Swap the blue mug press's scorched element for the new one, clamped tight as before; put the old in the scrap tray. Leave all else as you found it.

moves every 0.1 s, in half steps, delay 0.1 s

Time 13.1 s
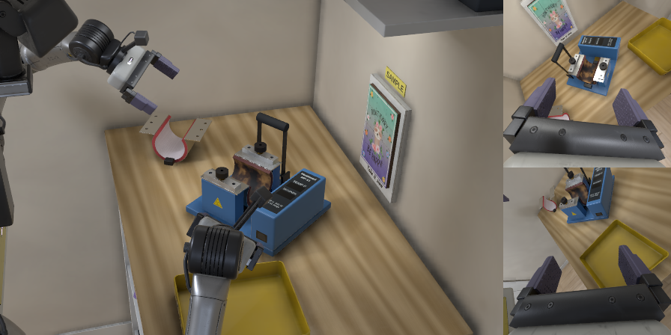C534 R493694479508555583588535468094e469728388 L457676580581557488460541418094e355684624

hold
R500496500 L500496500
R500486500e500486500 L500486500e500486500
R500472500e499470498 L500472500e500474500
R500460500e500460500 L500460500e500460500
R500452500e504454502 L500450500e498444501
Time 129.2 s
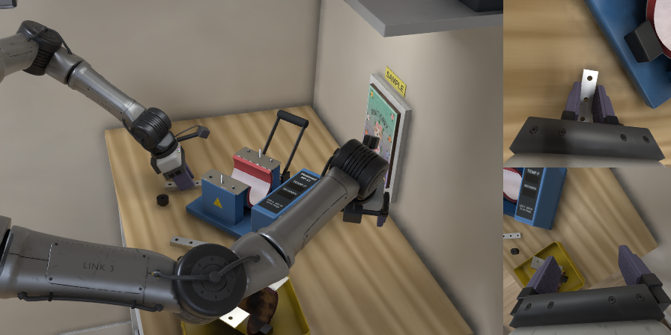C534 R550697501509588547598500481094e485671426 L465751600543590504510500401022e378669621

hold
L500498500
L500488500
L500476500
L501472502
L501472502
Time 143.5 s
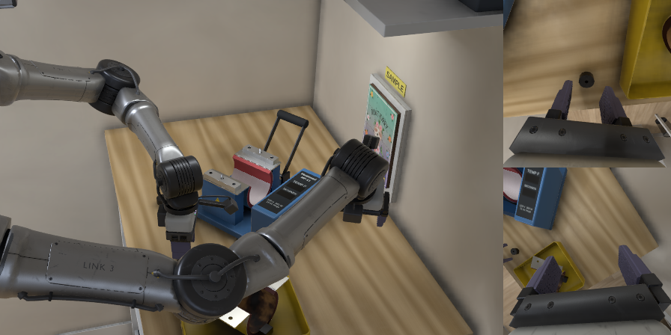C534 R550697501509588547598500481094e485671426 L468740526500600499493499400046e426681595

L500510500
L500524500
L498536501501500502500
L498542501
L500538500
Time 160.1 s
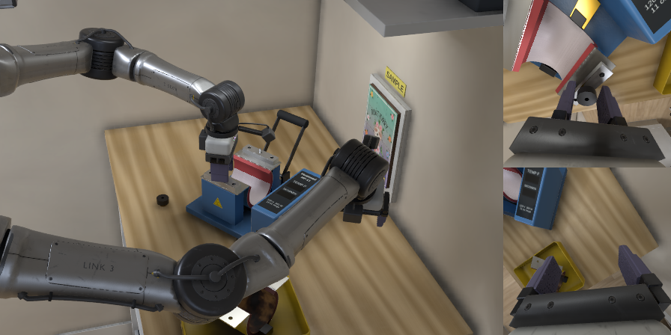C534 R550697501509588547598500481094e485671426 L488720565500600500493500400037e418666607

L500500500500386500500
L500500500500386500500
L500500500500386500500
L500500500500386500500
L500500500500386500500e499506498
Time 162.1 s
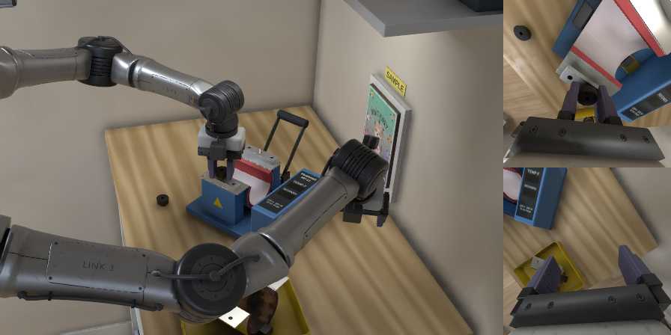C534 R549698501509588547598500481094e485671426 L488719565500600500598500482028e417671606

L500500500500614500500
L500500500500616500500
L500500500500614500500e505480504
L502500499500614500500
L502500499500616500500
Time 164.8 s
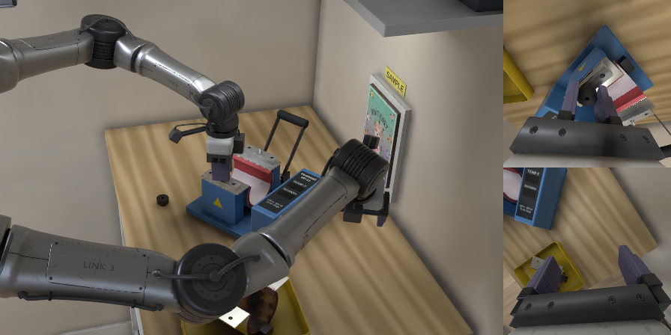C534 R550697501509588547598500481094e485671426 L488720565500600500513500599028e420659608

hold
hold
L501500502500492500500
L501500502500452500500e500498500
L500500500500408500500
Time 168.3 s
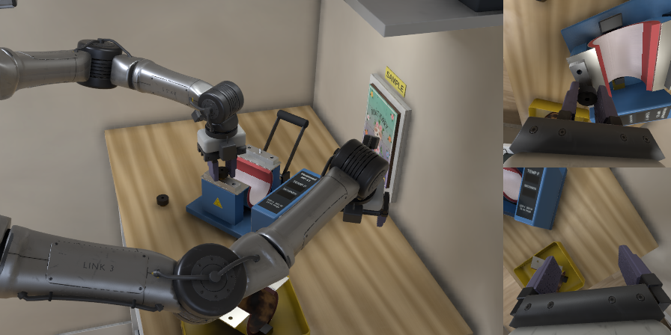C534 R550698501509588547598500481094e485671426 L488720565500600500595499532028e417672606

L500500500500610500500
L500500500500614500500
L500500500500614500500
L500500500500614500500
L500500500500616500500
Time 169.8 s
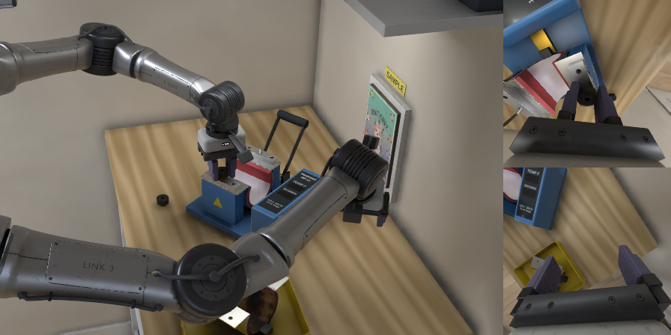C534 R549698501509588547598500481094e485671426 L488720565500600500406499467028e419664608

L499500498500614500500
L499500498500614500500
L499500498500616500500
L499500498500616500500
L499500498500614500500
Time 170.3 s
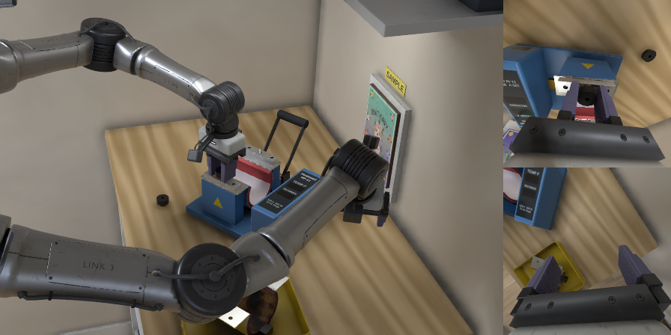C534 R550697501509588547598500481094e485671426 L488720565500600500427499568028e419661608

L499500498500614500500e503488501
L499500498500608500500
L499500498500566500500
L500500500500524500500
hold
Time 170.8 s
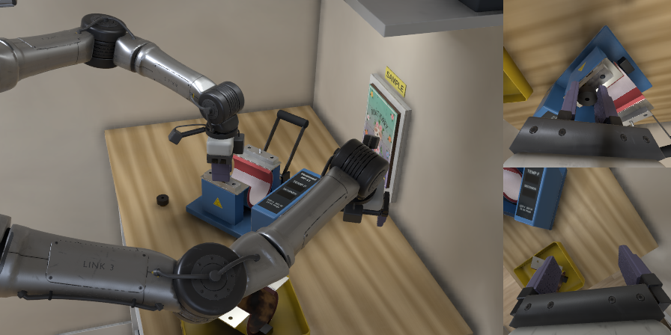C534 R550697501509588547598500481094e485671426 L488720565500600500512500599028e420659608

hold
L500500500500498500510
L500500500500498500509
hold
hold
L500500500500492500500
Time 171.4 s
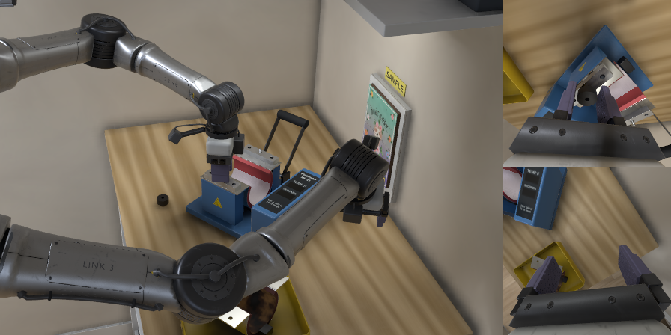C534 R550698501509588547598500481094e485671426 L488720565500600500512500599038e420659608

L500500500500452500500
L500500500500408500500
L500500500500390500500
L500502500500386500500e500504500
L500500500500386500500
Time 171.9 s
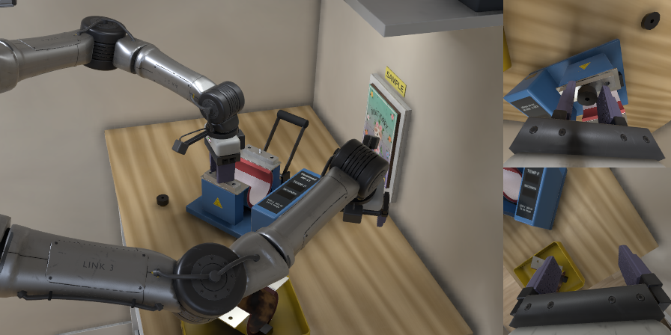C534 R550697501509588547598500481094e485671426 L488720565500600500457499590037e420660608

L500498500500386500500
L500500500500386500500
L500502500500386500500
L500500500500386500500
L500500500500384500500
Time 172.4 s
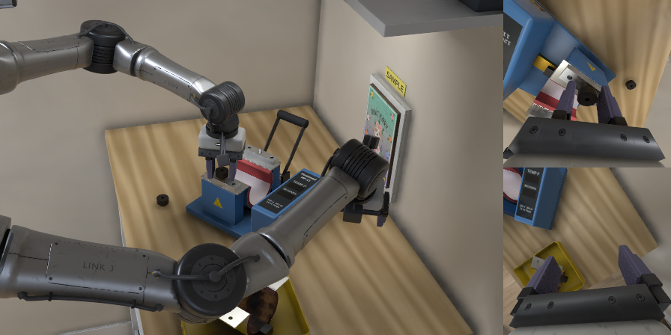C534 R550697501509588547598500481094e485671426 L488720565499600500400499503037e419663608

L500500500502386499500
L499502498500386500500e498502501
L499500498500386500500
L501498502500386500500
L500500500500386500500
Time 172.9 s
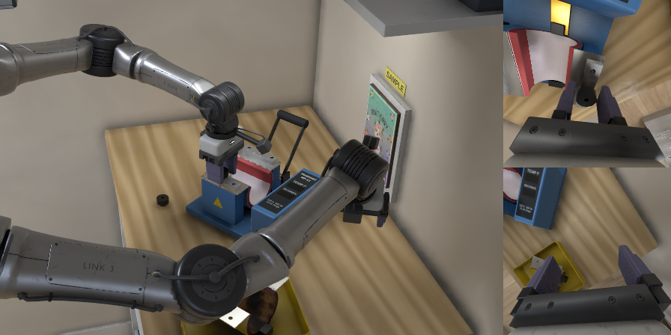C534 R549698501509588547598500481094e485671426 L488720565500600500451500413037e419664607

L500500500500386500500
L500500500500384500500
L500500500500386500500
L500500500500386500500
L500502500500386500500
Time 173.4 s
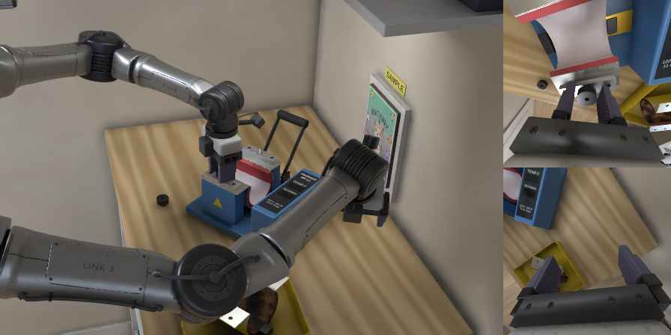C534 R550697501509588547598500481094e485671426 L488720565500600499555499416037e418668607

L500500500501386502500
L500500500501386502500
L502500499500384500500e499506498
L500500500500392500463
L500500500500434500500
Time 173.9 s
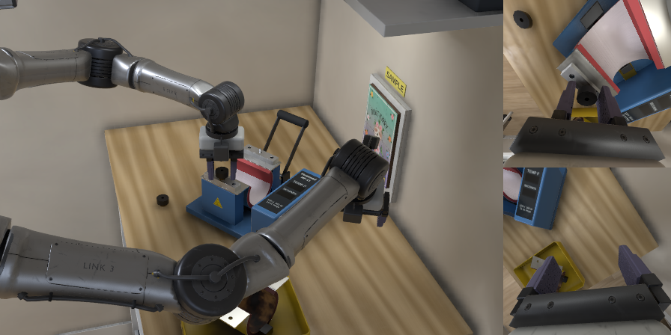C534 R550697501509588547598500481094e485671426 L488720565500600500599500510037e417672606

L499502498500478500500
L500500500
hold
hold
L500498500500508500500
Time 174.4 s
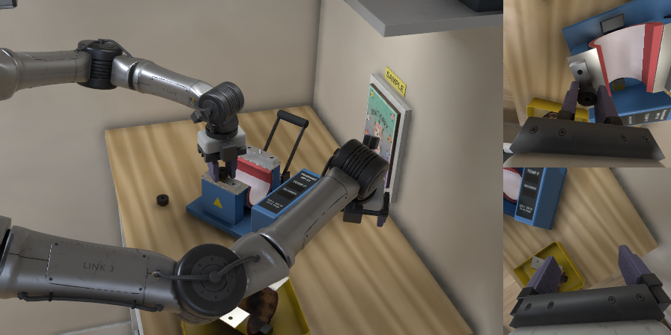C534 R550697501509588547598500481094e485671426 L488720565500600500592500539029e417672606

L500498500500548500500
L500500500500590500500
L500500500500608500500
L500500500500610500500
L500500500500610500500
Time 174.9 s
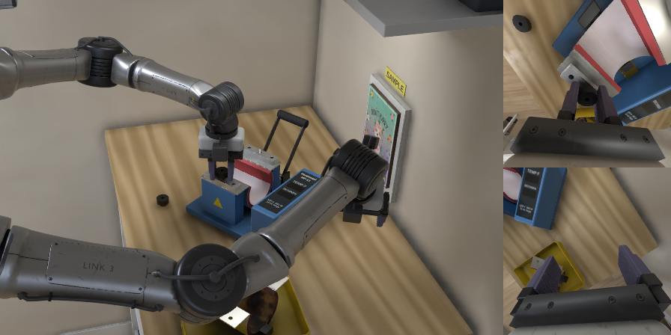C534 R549698501509588547598500481094e485671426 L488720565500600500600500494028e417671606

L500500500500612500500
L500500500500612500500
L500500500500612500500
L502500499500612500500e504482502
L502500499500610500500
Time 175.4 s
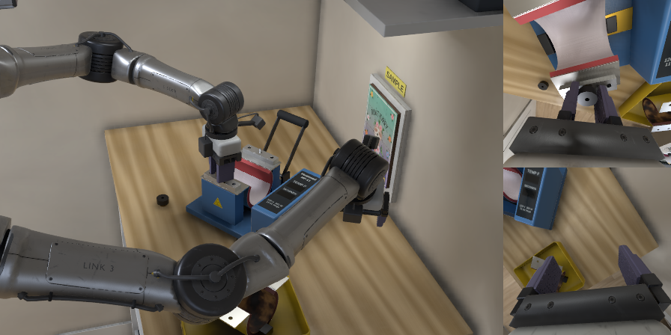C534 R550697501509588547598500481094e485671426 L487720565500600500534500406028e418668607

L502500499500612500500
L502500499500612500500
L502500499500610500500
L502500499500612500500
L501500497500612500500
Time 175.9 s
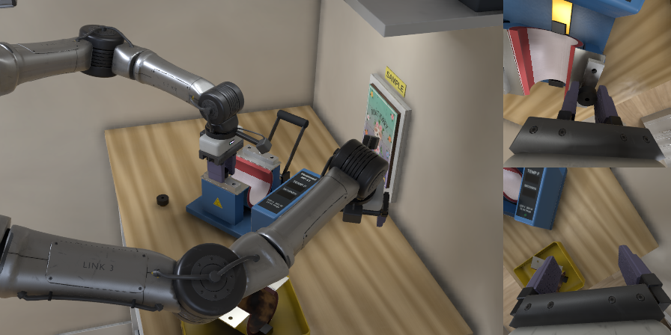C534 R549698501509588547598500481094e485671426 L487720565500600500435500424028e418665607

L501500497500612500500
L501500497500612500500
L501500497500612500500
L501500497500612500500e506482501
L501500497500610500500
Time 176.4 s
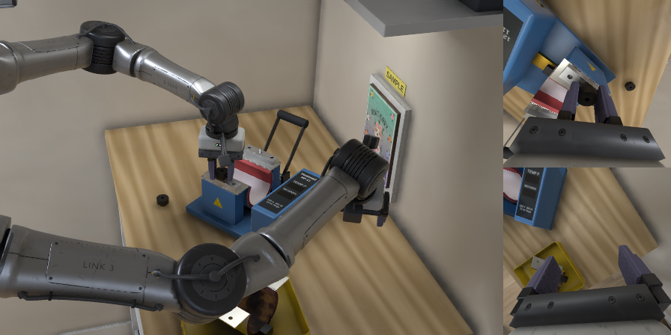C534 R550697501509588547598500481094e485671426 L488720565500600500402500521028e419662608

L499500498500612500500
L499500498500612500500
L499500498500614500500
L499500498500606500500
L499500498500568500500
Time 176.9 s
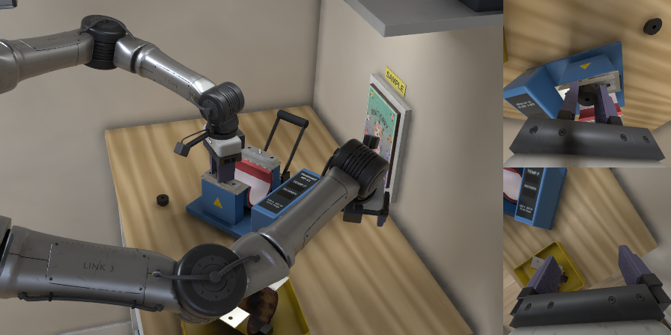C534 R550697501509588547598500481094e485671426 L488720565500600500469500595028e420659608

hold
hold
hold
L502500499500504500518
hold
hold
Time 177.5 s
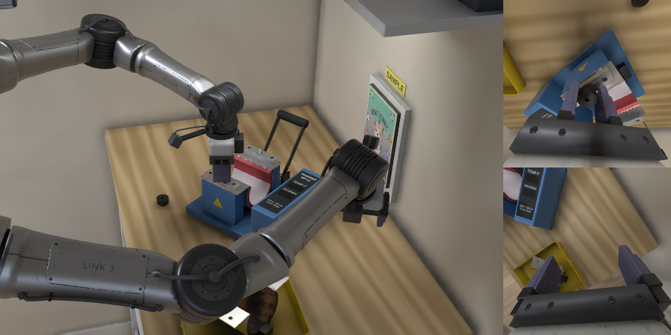C534 R549698501509588547598500481094e485671426 L488720565500600500497500600028e420659608

hold
hold
L498500501
L498490501
L498474501
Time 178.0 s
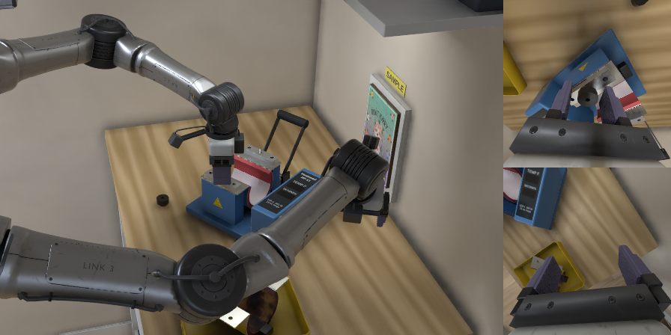C534 R550698501509588547598500481094e485671426 L488720565500600500498500600046e420659608

L495460503500492500500
L487454506500478500500
L475462513500458500500
L459482521501436502500
L450500525500422500500
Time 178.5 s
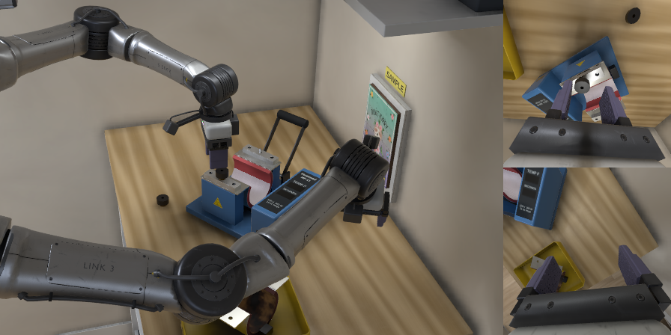C534 R550697501509588547598500481094e485671426 L483710567500600500475500597046e417655611

L445510526500416500500
L445514526498412501500e448496526
L445516526498412501500e449496523
L445516528500412500500
L443518527500412500500
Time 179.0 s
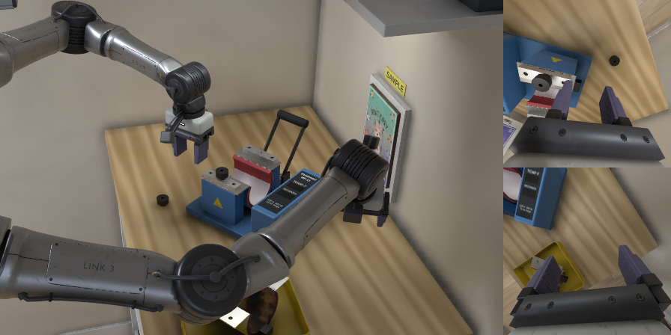C534 R550697501509588547598500481094e485671426 L468713574500600500412500548046e402655618

L445520526500412500500
L448526526500412500500
L453536523500424500500
L463546516500444500500
L476564511500462500500
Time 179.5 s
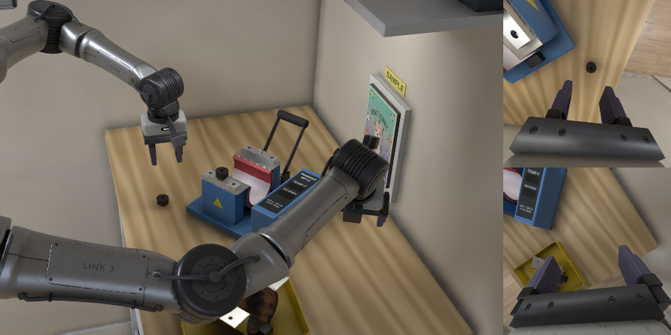C534 R549697501509588547598500481094e485671426 L454721581500600500404500473046e387657622

L488582508500476500500
L493580504500488500500
L496564500e512520492
L500538500e511508495
L501514502
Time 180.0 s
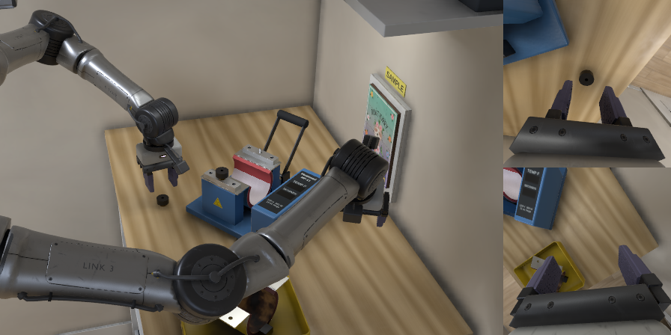C534 R549697501509588547598500481094e485671426 L451740582500600500409500458046e386663621

L500502500
hold
hold
L500510500
L500522500
L500534500498500501500
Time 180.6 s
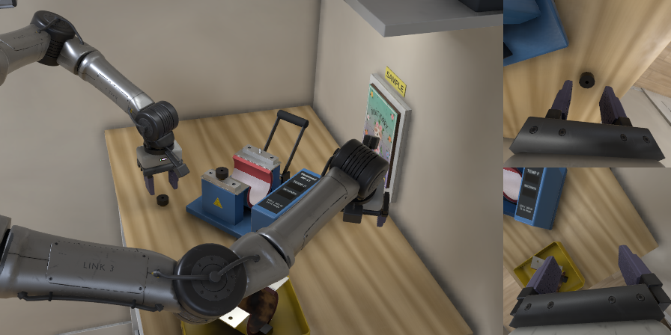C534 R550697501509588547598500481094e485671426 L451742582500600500409500458046e387663621

L502540499
L500536500
L500528500500500500460
L500514500500500500460
L500504500500500500460
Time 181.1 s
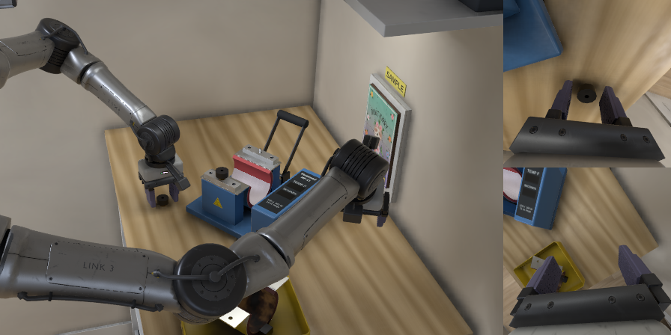C534 R550697501509588547598500481094e485671426 L451750582500600499409499458046e389668619

hold
L500500500500498500462
hold
L500498500
L500488500
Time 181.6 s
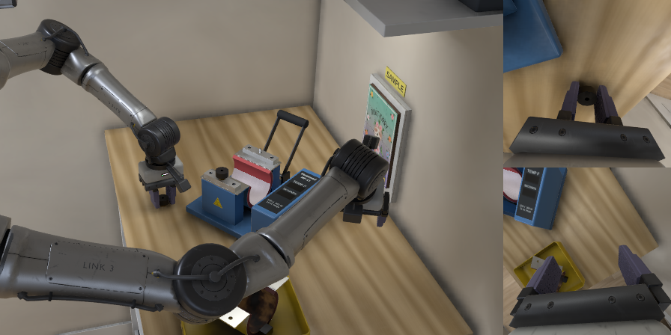C534 R550697501509588547598500481094e485671426 L451752582500600499410499457028e389668619

L500476500
L500470500
L500474500
L500484500
hold
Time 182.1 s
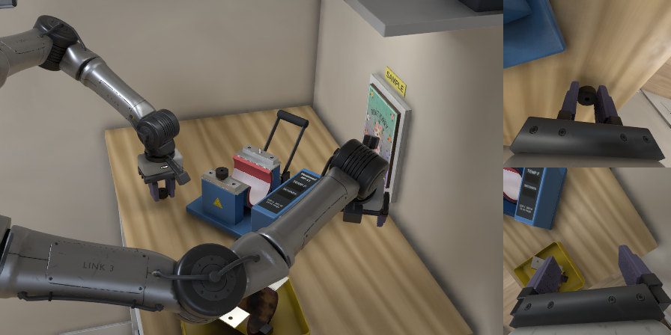C534 R550697501509588547598500481094e485671426 L451746582500600499410499457028e388666620

hold
hold
L501480502
L501456502
L506436501500490500500
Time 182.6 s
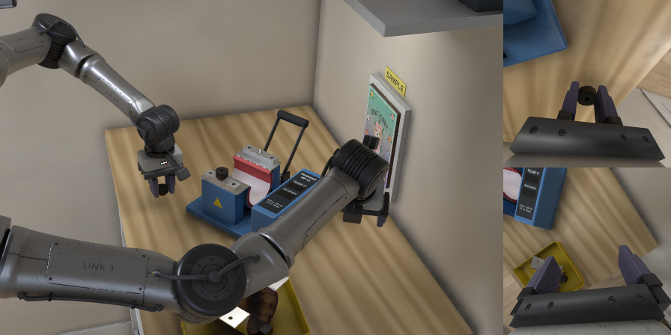C534 R550698501509588547598500481094e485671426 L451744582500600499410499457028e387665620

L513426501500478500500
L524432504501460502500
L534448505501442502500
L544464505500426500500e526494496
L549476509500416500500e533494493
